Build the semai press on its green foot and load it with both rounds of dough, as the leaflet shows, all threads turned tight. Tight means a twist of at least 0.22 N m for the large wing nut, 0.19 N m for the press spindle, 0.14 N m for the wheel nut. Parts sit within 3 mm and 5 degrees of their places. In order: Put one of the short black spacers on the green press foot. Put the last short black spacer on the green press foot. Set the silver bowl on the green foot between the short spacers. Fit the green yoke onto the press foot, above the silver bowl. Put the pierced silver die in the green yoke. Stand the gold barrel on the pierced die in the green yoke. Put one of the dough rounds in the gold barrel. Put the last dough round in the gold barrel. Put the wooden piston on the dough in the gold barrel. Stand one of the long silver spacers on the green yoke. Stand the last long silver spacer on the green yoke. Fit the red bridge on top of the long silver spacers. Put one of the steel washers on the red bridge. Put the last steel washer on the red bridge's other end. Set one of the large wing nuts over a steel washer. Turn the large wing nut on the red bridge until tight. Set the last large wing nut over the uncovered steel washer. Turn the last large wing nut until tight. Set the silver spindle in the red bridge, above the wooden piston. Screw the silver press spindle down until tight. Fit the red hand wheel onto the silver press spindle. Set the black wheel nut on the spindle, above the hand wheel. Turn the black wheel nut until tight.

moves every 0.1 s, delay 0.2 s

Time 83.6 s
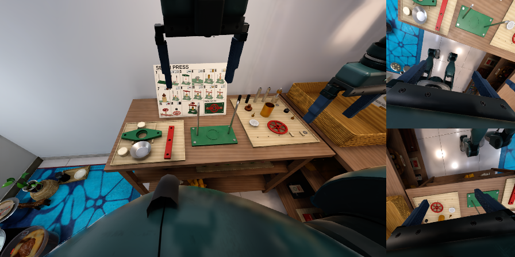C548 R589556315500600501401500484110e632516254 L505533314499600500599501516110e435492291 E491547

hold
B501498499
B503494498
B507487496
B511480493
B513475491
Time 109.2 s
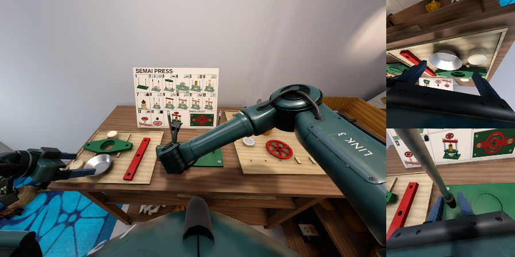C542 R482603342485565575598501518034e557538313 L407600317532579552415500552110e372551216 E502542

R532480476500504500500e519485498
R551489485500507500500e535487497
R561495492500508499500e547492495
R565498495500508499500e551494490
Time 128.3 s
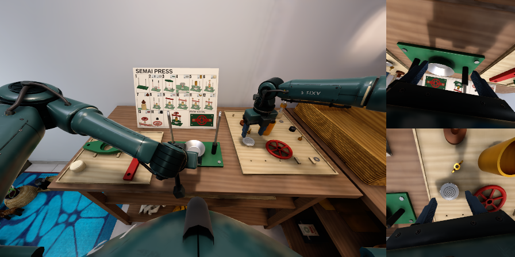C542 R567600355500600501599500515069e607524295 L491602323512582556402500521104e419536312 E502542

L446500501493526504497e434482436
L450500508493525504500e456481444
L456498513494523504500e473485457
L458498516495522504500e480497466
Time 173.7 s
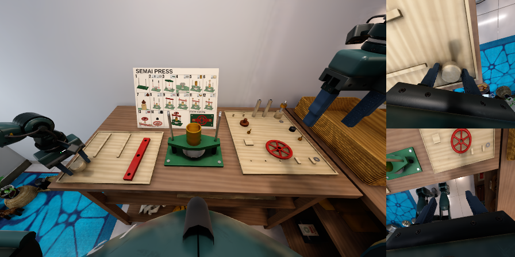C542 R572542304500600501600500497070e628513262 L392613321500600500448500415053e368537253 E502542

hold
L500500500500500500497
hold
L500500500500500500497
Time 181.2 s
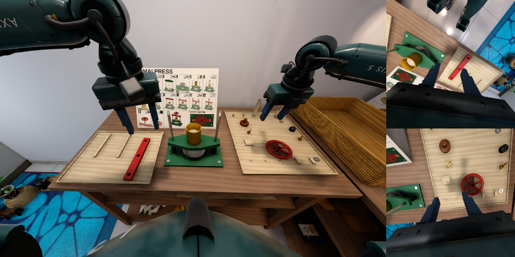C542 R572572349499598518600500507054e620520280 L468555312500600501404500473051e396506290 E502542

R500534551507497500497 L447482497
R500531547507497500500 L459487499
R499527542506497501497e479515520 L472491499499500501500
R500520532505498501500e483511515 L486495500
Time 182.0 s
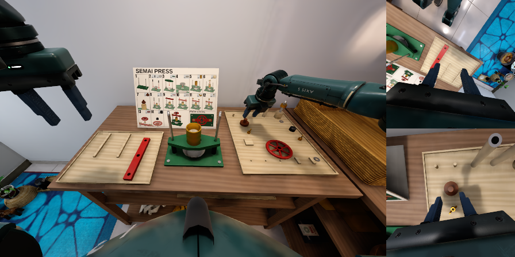C542 R573596385495594533599500515042e604533298 L436544308500600500404500473051e378515270 E502542

R500500500500500500497
hold
R500500500500500500497
hold
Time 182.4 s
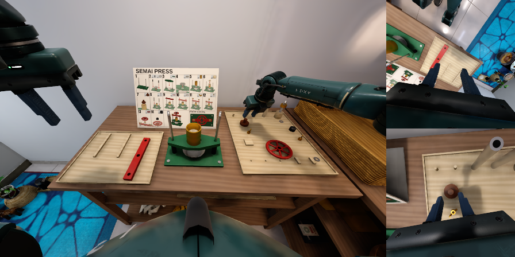C542 R572596386495594534599500515036e604533299 L436544308500600500404500473051e378515270 E502542

hold
R499506501
R499512503
R499518505
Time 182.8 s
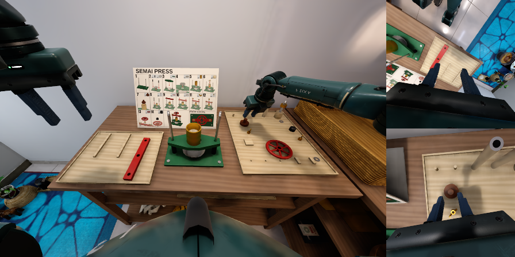C542 R572596386495594534599500515033e604533299 L436544308500600500404500473051e378515270 E502542

R499519506
R499517505
R500512504
R500507502
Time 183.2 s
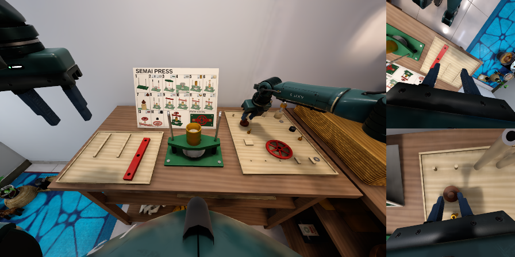C542 R572603388495594534599500515033e601537301 L436544308500600500404500473051e378515270 E502542

hold
hold
R500499500500500500496
hold
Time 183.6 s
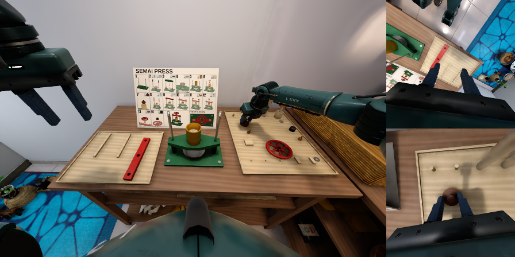C542 R572607389495594534599500515033e600539301 L436544308500600500404500473051e378515270 E502542

R500500500500500500496
R500500500500500500496
R500500500500500500496
R500500500500500500496
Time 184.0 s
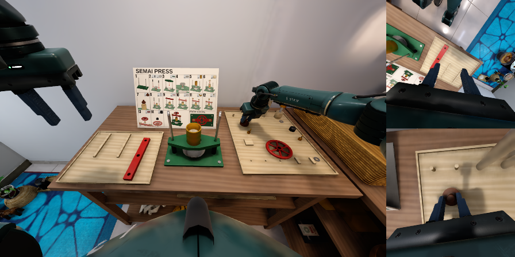C542 R572607389495594534599500515027e600539301 L436544308500600500404500473051e378515270 E502542

R500500500500500500496
R500500500500500500496
R500500500500500500496
R500500500500500500496
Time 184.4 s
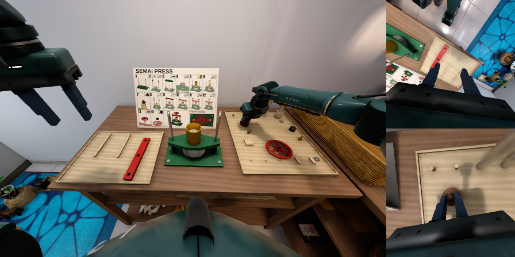C542 R572607389495594534599500515019e600539301 L436544308500600500404500473051e378515270 E502542

hold
R500500500500500500496
hold
R500500500500500500505
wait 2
R500491500
R498481500
R491472496500499500500
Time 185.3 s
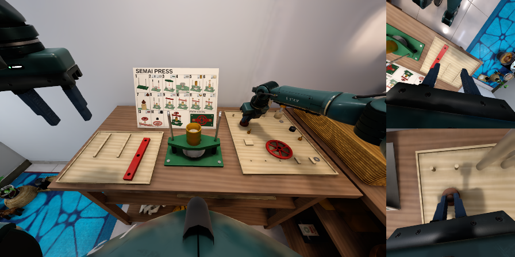C542 R572606389495594534599500515016e600539301 L436544308500600500404500473051e378515270 E502542

R482468491
R471463486
R462460482500499500500
R457459480
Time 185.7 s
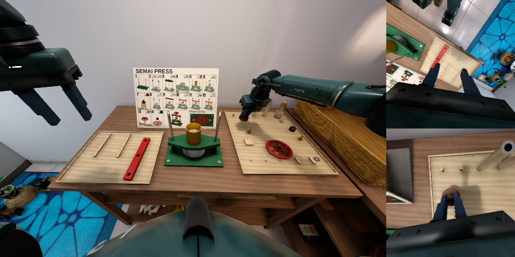C542 R567594386495594534599500516016e601533300 L436544308500600500404500473051e378515270 E502542

R456460479500498500500e490474501
R456460479
R457460479
R456461478500499500500
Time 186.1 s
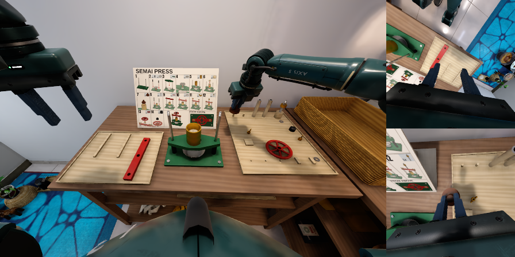C542 R550578379494594534598500518016e599523300 L436544308500600500404500473051e378515270 E502542

R455464476500498500500
R455473470500498500500
R455484463
R458499456500498500500e487486499
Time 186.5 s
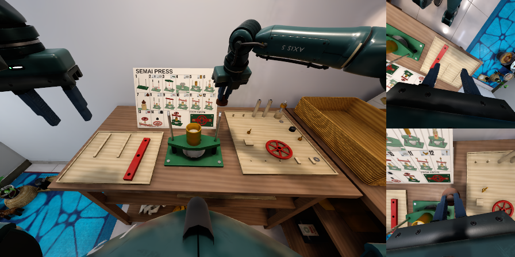C542 R529560367494594534598499520016e592513301 L436544308500600500404500473051e378515270 E502542

R462511453
R468517455499498501500
R473517460
R480514470
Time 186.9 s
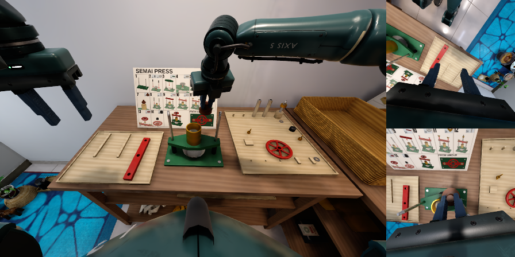C542 R511561348493594534598499522016e585507301 L436544308500600500404500473051e378515270 E502542

R487509481500499500500
R494505490
R497502495
hold
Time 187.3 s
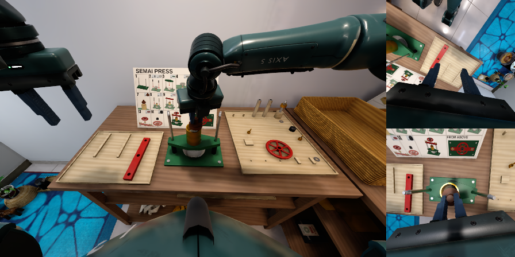C542 R504566337492594534597500524016e581507303 L436544308500600500404500473051e378515270 E502542

hold
hold
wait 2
R499501506
R498502512499500500500
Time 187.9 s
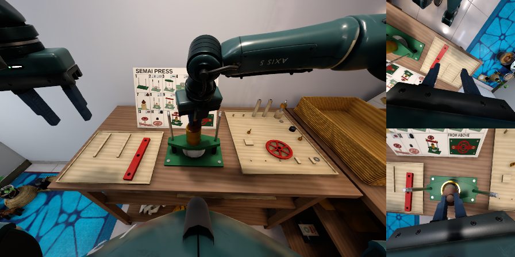C542 R503566336492594534597500524016e581507303 L436544308500600500404500473051e378515270 E502542

R498503511
R499504505
R499506502
R499507500
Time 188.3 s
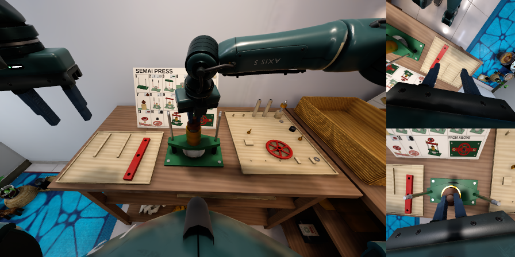C542 R502567339492594533597500524016e579508304 L436544308500600500404500473051e378515270 E502542

R500508500
R500508500
R500505500
hold
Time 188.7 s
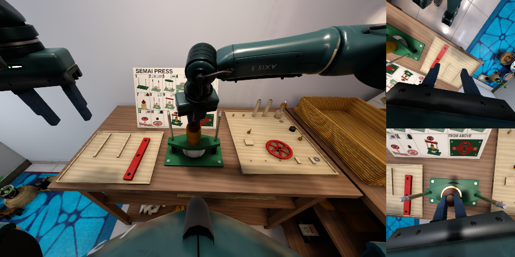C542 R502570340492594533597500524016e579509304 L436544308500600500404500473051e378515270 E502542

hold
R500503500
R500506500
R500508500
R500506500
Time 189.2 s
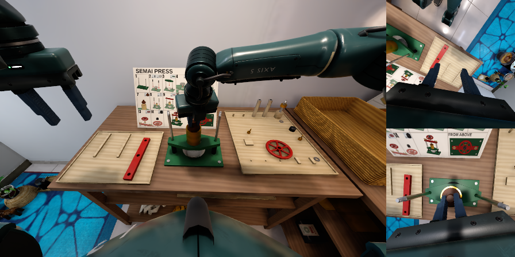C542 R502571340492594533597500524016e579510305 L436544308500600500404500473051e378515270 E502542

R501504503
R501501504
R499500502
R497500499
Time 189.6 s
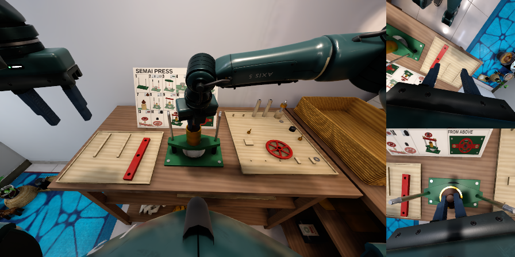C542 R502574340492594533597500524016e579511305 L436544308500600500404500473051e378515270 E502542

R497500496
R499500494500500500500
R502500495e502495498
R504500497
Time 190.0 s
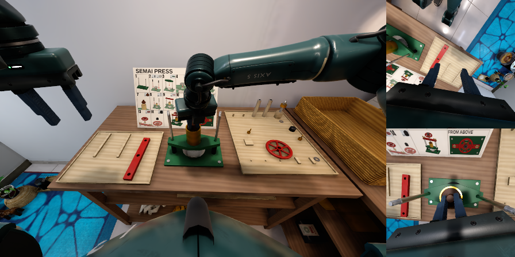C542 R502574340492594533597500523016e578511306 L436544308500600500404500473051e378515270 E502542

R505500499
R506500502
R504500504
R501500506
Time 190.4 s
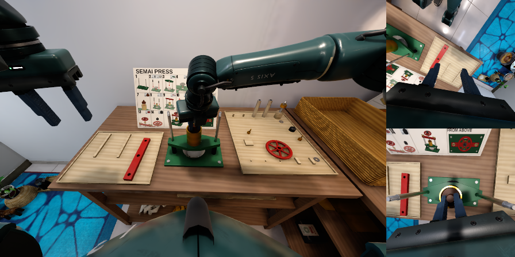C542 R503575339492594533597500524016e580510305 L436544308500600500404500473051e378515270 E502542

R498500504
R496500502
R497500498
R499500495
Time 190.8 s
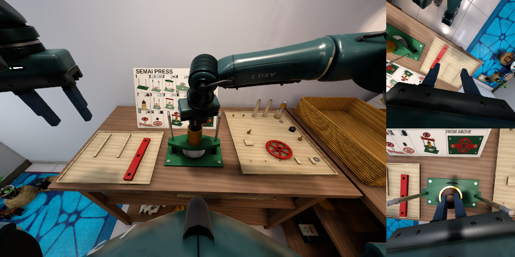C542 R504575340492594532597500524016e580511305 L436544308500600500404500473051e378515270 E502542

R500499497
R500499501
hold
hold
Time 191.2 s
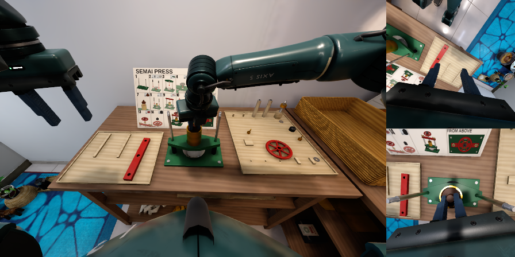C542 R503575339492594533597500524016e579511305 L436544308500600500404500473051e378515270 E502542

hold
R500500500500500500512
hold
hold
hold
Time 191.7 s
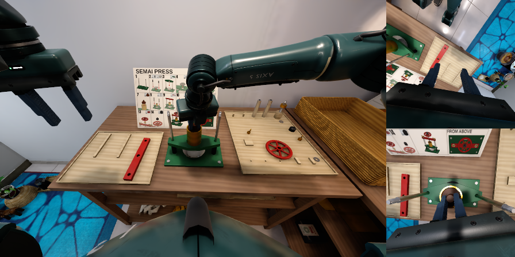C542 R503574340492594533597500524020e579511305 L436544308500600500404500473051e378515270 E502542

hold
hold
R501491497
R502481494
R503470490
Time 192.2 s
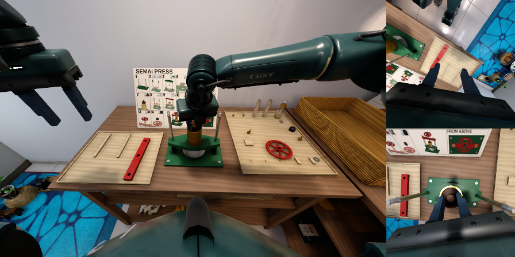C542 R503574340492594533597500524028e579511305 L436544308500600500404500473051e378515270 E502542

R504463488
R507457490501501500500
R513457497502501500500
R523472517504502501500
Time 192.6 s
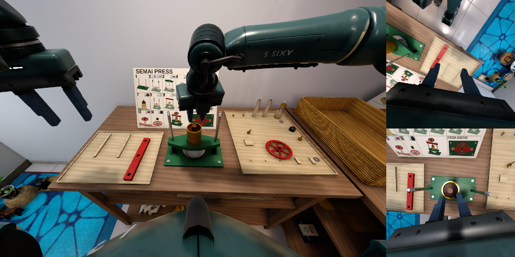C542 R504560335492594533597500523028e581505302 L436544308500600500404500473051e378515270 E502542

R532490537505503501500
R536502548506504501500
R537507549507504502503e520512496
R538511546508503502500
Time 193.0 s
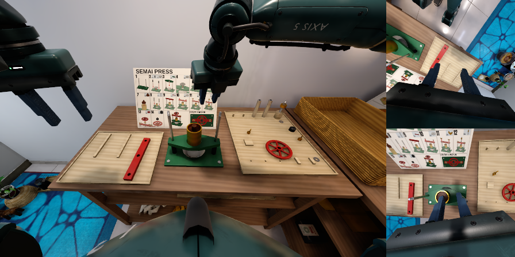C542 R515550345492592539598500520028e588503298 L436544308500600500404500473051e378515270 E502542

R540514543508503501500
R541519539508504501500
R542524535508504501504
R544527531508504501500
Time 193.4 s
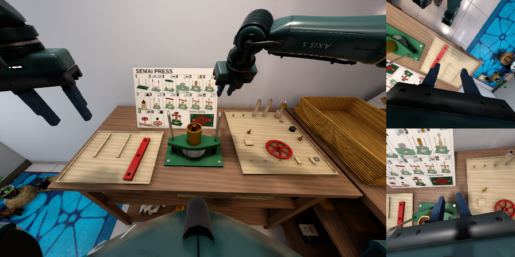C542 R532555365493587550599500515029e597509296 L436544308500600500404500473051e378515270 E502542

R545530528508503501500
R544531526508503500500e519519491
R544532525508504500500e516518492
R543531524508504501503e514520493
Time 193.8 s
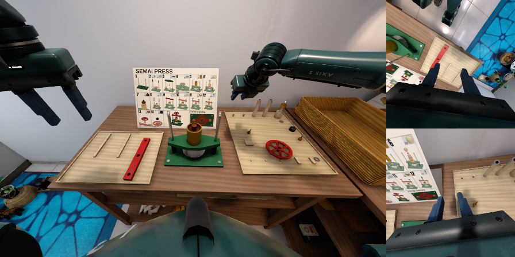C542 R551568378494580560600500509032e607518293 L436544308500600500404500473051e378515270 E502542

R545532524508504501500e512521494
R545532524508503500500
R543531524507503500500
R541529522507503500500
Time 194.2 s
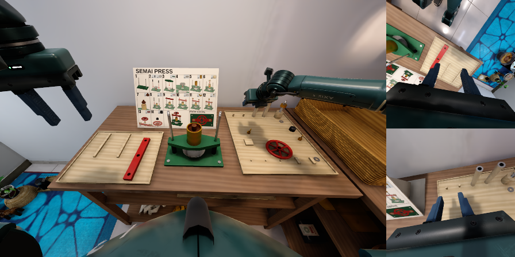C542 R568580388497573568600500504035e613527290 L436544308500600500404500473051e378515270 E502542

R535525519507503500500
R526519514505503500500
R517512510503502500500
R508505505
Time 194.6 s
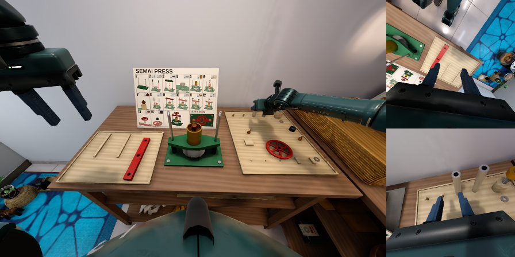C542 R586592397501566575600500499035e615536290 L436544308500600500404500473051e378515270 E502542

R503501502
hold
hold
hold
